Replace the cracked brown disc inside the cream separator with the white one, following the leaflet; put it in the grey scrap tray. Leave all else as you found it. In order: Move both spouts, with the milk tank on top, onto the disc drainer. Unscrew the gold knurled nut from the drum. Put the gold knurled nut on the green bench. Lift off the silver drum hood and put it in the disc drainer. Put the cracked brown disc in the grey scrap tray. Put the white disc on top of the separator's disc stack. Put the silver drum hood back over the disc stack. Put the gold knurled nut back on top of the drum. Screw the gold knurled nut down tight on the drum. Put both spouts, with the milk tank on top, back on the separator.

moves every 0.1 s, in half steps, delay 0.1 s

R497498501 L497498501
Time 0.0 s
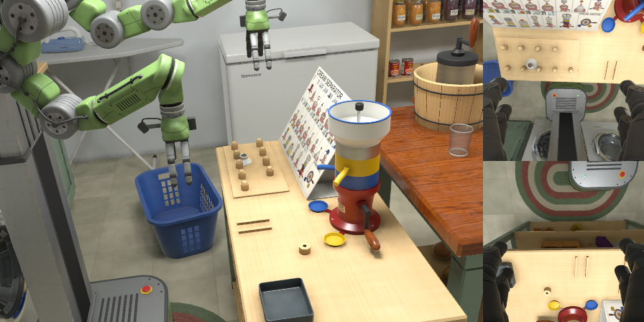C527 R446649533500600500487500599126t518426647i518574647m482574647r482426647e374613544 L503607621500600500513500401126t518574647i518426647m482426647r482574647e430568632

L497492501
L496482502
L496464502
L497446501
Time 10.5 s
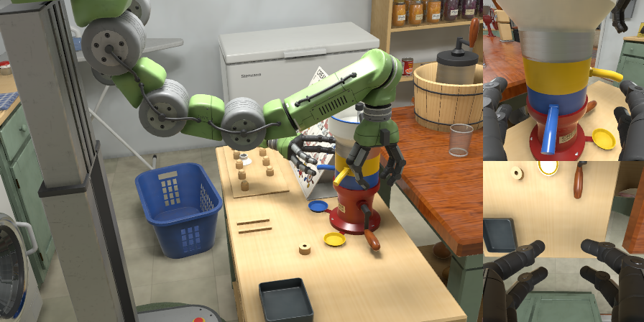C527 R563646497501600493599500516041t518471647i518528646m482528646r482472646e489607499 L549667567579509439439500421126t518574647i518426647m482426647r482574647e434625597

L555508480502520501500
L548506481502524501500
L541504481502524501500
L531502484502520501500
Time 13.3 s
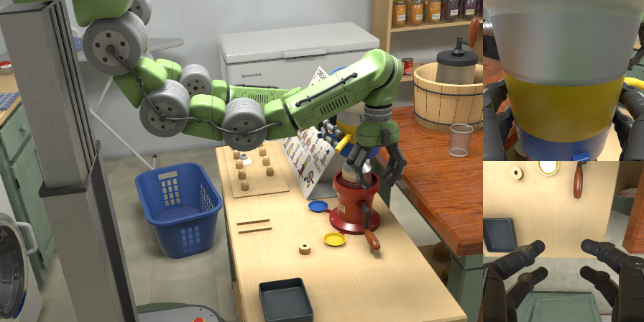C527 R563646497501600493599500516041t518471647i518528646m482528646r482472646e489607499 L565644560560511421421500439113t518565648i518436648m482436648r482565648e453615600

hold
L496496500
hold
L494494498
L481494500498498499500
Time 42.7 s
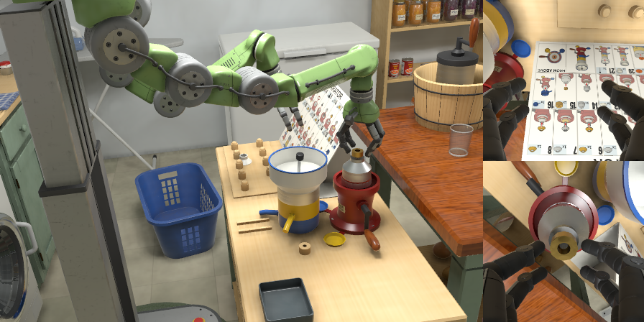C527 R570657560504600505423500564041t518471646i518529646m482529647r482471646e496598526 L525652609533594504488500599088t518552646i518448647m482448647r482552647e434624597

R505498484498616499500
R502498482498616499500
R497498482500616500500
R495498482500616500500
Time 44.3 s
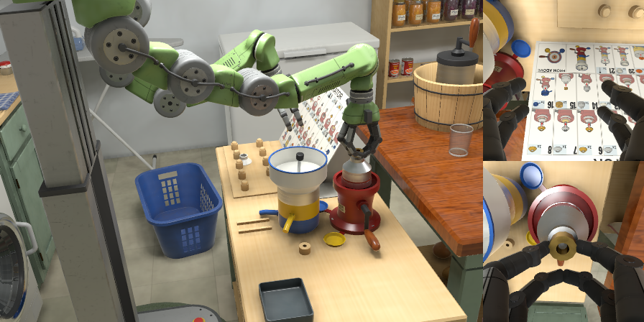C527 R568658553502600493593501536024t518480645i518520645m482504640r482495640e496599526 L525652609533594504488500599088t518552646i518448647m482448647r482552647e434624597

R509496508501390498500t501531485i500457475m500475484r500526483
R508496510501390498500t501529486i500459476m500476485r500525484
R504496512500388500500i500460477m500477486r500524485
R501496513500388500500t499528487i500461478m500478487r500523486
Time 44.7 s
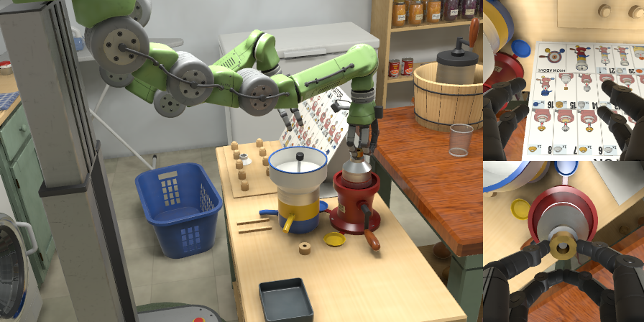C527 R571658556506600497535500594024t519480645i518520645m482504640r482494640e496599526 L525652609533594504488500599088t518552646i518448647m482448647r482552647e434624597

R499496513500388500500t499527487i500461479m500479487
R496496514500390500500t499527488i500462480r500522487
R491496514500390500500m500480488r500521487
R490496512500388500500r500521488
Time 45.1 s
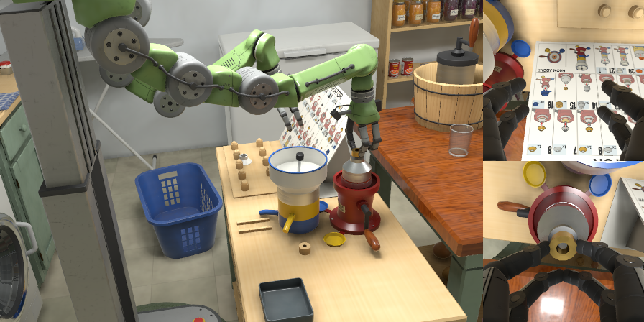C527 R571657559506600502463500593024t518480645i518520645m482504640r482494641e496598526 L525652609533594504488500599088t518552646i518448647m482448647r482552647e434624597

R486498510502388501500t500526488i500463481m500481489r500520488
R484498506502388501500t501525489i500464482m500482490r500519489
R483498504500388500500t501524489i500465482
R483498501500388500500t500524490i500466483m500483491r500518490
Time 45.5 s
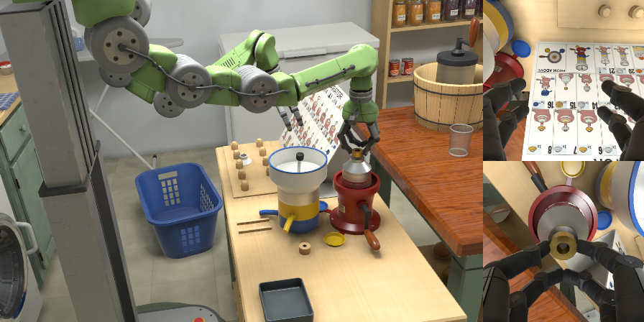C527 R568657561502600507405500532024t519480645i518520645m482504640r482494641e496597526 L525652609533594504488500599088t518552646i518448647m482448647r482552647e434624597

R481498497500390500500t500523490
R483498494500390500500i500466484m500484491r500517491
R485498490500388500500
R484498488500388500500t499522491i500467485m500485492
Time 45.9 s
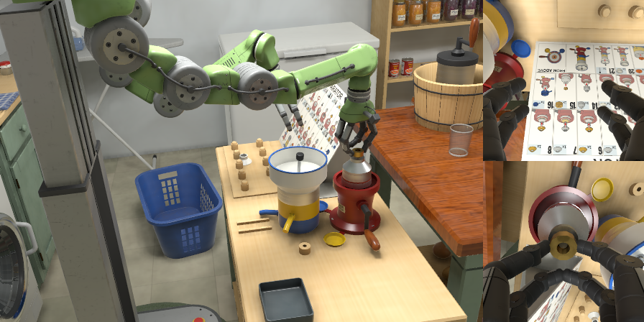C527 R565657561497600506413500451024t519480645i518520645m482504641r482494641e496595526 L525652609533594504488500599088t518552646i518448647m482448647r482552647e434624597

R488498485500388500500i500468485r500516492
R491498485502388501500t500521491m500486492r500515492
R495498482502388501500i500469486e501488498
R497498482500388500500t500520492m500487493
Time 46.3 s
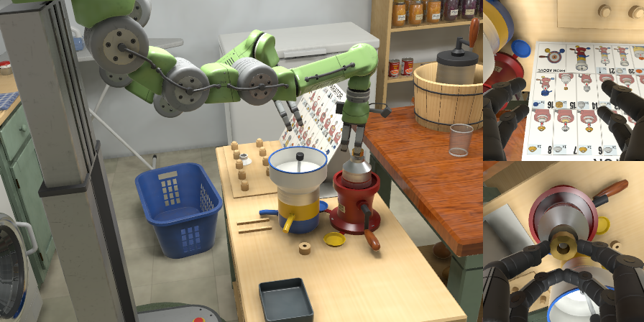C527 R562657557493600501491500400024t519480646i518520646m482505641r482494641e496592526 L525652609533594504488500599088t518552646i518448647m482448647r482552647e434624597

R501498484500388500500
R502498485500388500500
R507498485500388500500r500514493
R505496489500410500500
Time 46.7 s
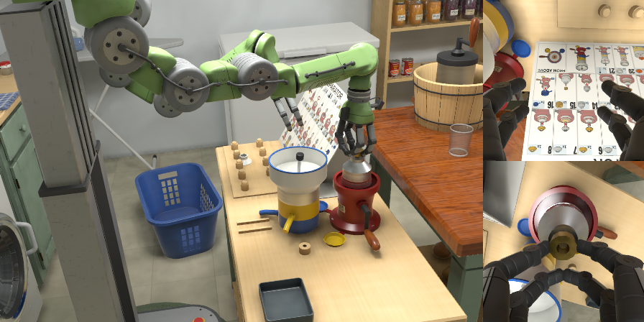C527 R563657554494600496561500421025t518480646i518520646m482505641r482494641e496589526 L525652609533594504488500599088t518552646i518448647m482448647r482552647e434624597

R502488494500456500500i500470487m500488494r500513493
R499484497500488500500i500471487
R498480499t500520492
R495486497
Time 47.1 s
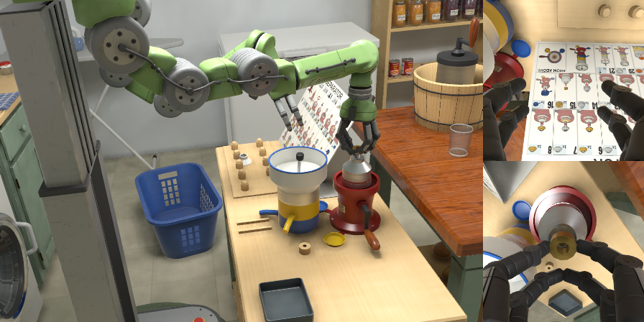C527 R564654554496600494582500443025t518480646i518520646m482505641r482494641e496586526 L525652609533594504488500599088t518552646i518448647m482448647r482552647e434624597

R495492497
R497496498
hold
hold
R495490490501508498500 L507498488
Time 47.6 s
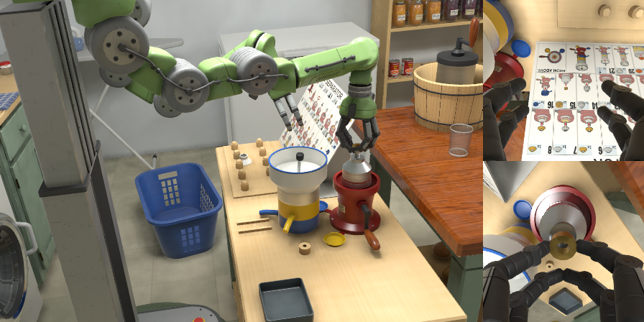C527 R564654553496600494582500443025t518480646i518520646m482505641r482494641e496586526 L525652609533594504488500599088t518552646i518448647m482448647r482552647e434624597

R488484474501518498500 L518498476499504502500
R477488443500540500500t500519493i500472488m500489495r500512494 L533498455500508504500
R467498413500562500500 L547498437500510507500
R462504395500574500500 L556496427500510507500
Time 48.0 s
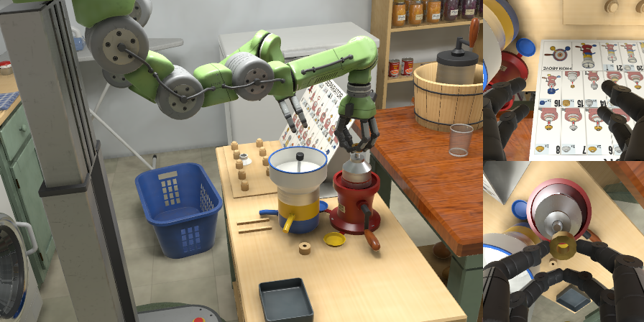C527 R562651548496600495572500430025t518479646i518520646m482505641r482494641e492589522 L529652604532595503491500600088t518552646i518448647m482448647r482552647e439623596

R459508389499580502500 L558496423500512507500
R460524392501584503500i500474489m500490495r500511495 L557496425500512507500
R462544403499584502500t500518493r500510495 L559496426498512506500
R468564423499582502500i500475489m500491495 L559496426498514506500
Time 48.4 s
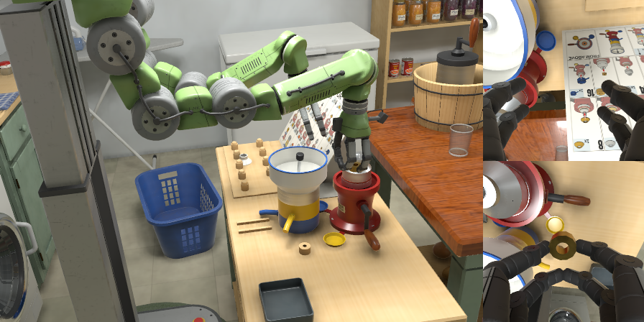C527 R554654525494600499521501402025t518479646i518520646m482505641r482494642e482600509 L542652587525597501499499600088t518552646i518448647m482448647r482552647e454618592

R474578443499578502500i500475490 L558496428498512506500
R480588461499570502500 L559498429498512506500
R484594473497564501500 L559502429498510503500
R485596479498558499500 L551514435499508502500
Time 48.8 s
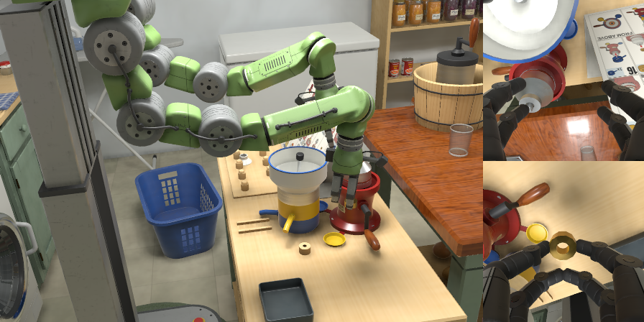C527 R548671511494600503463500407025t518479646i518520646m482505641r482494642e475613502 L556651571519598499509499600088t518552646i518448647m482448647r482552647e470609585

R485596483499556497500 L541524446499506502500
R485596483501556498500 L529524462
R485594483500554500500 L517520477
R487578487498542499500 L504512490
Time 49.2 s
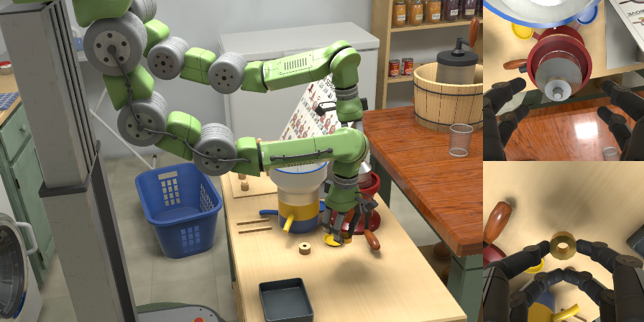C527 R545693507495600505426500432025t518479646i518520646m482505641r482494642e471623499 L565656558516599498513499599088t518552646i518448647m482448647r482552647e480602579

R491562492499530497500
R496544495499520497500 L498498503
R495532497499510497500t500513495i500481493m500494497r500507497 L498498503
R497522501499504497500t500504499i500493498m500498499r500502499
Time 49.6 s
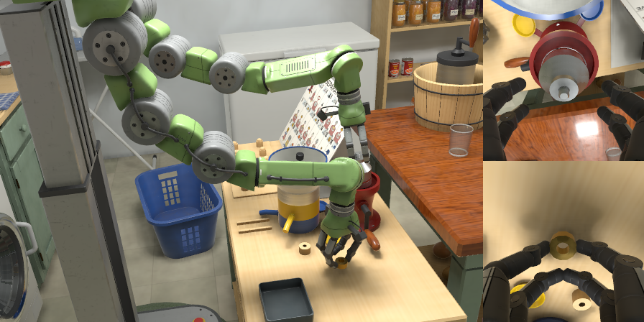C527 R544709504496600506411499454025t518479646i518520646m482505641r482494642e471626498 L566658557517598498513500599088t518552646i518448647m482448647r482552647e481602578

R496520502t500499500i500501500m500501500r500499500
R499510502t500499500i500501500m500501500r500499500
Rt500499500i500502500m500501500r500498500
Rt500497500i500502500m500502500r500498500
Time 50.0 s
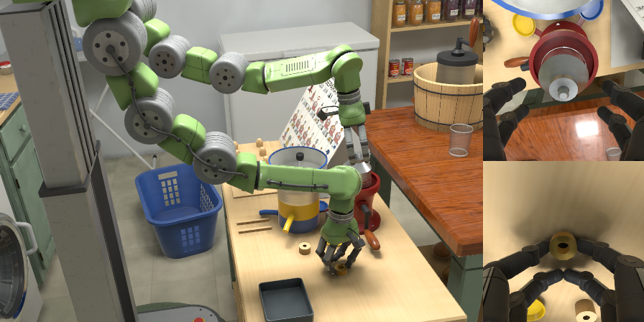C527 R544712504497600506411500455029t518478646i518522646m482507642r482492642e472627498 L566658557518598498513500599088t518552646i518448647m482448647r482552647e481602578

Rt500494500i500505500m500508501r500492501
Rt500490500i500509500m500517503r500485503
Rt501490500i500510500m500517504r500484503
Rt501492501i500509501m500513504r500488503
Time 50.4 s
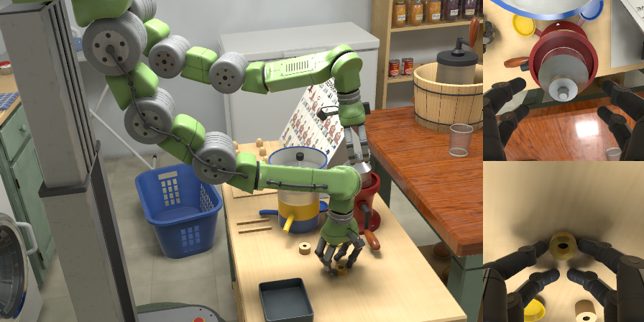C527 R544712504497600506411500455037t518473646i518526646m482514643r482485643e472627498 L566658557517598498513500599088t518552646i518448647m482448647r482552647e481602578

Ri500507501m500507502r500493502 L498496503
Rt500500501i500502501m500504501
Rt500506499i500491499m500494499r500507499 L496498502
Rt500515496i500479495m500482494r500519494
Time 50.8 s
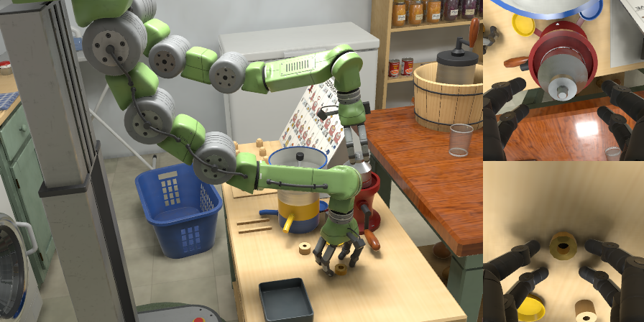C527 R544712504497600506411500455051t519466647i518533646m482527646r482473646e472627498 L567657557517598498513500599088t518552646i518448647m482448647r482552647e481602578

Rt500522493i500469490m500472489r500528489
Rt500515495i500479492m500481492r500519492 L497504501
Rt500504500i500495499m500502501r500498501 L497514501500502500500
R497488501t500496502i500508503m500520507r500480507 L496528500
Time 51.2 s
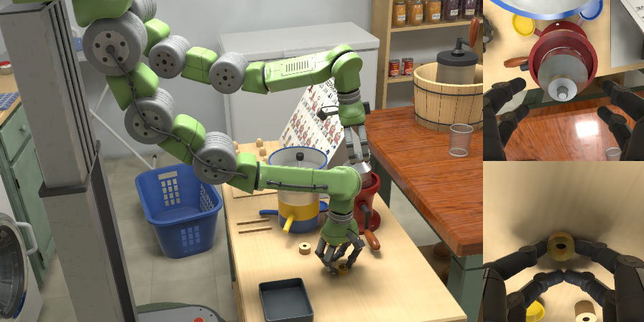C527 R544713504497600506411500455026t519477644i518518643m482506639r482494639e472627498 L566658557517598498513500599088t518552646i518448647m482448647r482552647e480602578

R497474501t500493502i500512503m500524507r500476507 L496542500
R499456502500506500500t500493501i500513502 L494546501t500494500i500505500m500505500r500495500
R501440503502520501500i500507501 L494540501t500488500i500511500m500511500r500489500
R506428502503532499500t499500500i500502500m500502500r500497500 L497534501t500489500i500512500m500511500r500488500
